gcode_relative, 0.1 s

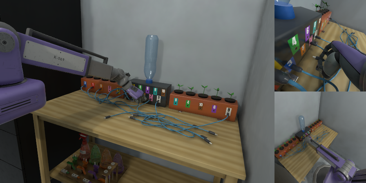R 724 -243 28, 41 1 -91, -5 -100 -3, 0, tips 17 37 105, 20 57 103, 7 32 70, -8 28 64, -17 31 55. Base. Camera -319 -630 444, 89 35 -30, 38 -92 5

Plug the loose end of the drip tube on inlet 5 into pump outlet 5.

G91 G1 X0.9 Y0.2 Z0.1
M100 (thumb) -0.6 -2.0 1.5
M100 (index) -0.4 1.5 1.0
